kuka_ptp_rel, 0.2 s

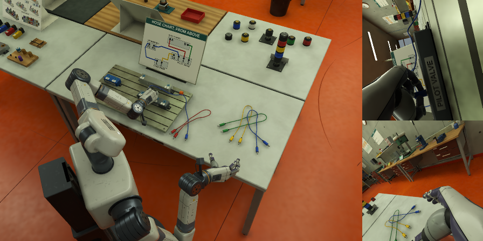R joints 21 9 -21 140 0 -88 95, 518 -85 235, 59 72 -38, 76 -65 -6, 96, tips 15 -12 123, 21 106 124, 4 106 125, -13 107 122, -28 104 102. L joints 41 94 -83 124 -18 -75 56, 413 582 66, 15 90 -40, -98 9 -15, 0, tips 11 -38 104, 18 -58 108, 6 -46 63, -10 -44 56, -22 -42 51. Torso joints 631. Base. Camera 91 -665 1400, 24 57 -78, 90 -42 -4

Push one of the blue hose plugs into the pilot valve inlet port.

R: PTP_REL {A1 -0.26, A2 0.27, A3 0.49, A4 0.38, A5 0.46, A6 0.07, A7 -0.03}
L: PTP_REL {A1 1.37, A2 0.83, A3 1.91, A4 1.98, A5 4.04, A6 0.04, A7 -4.85}
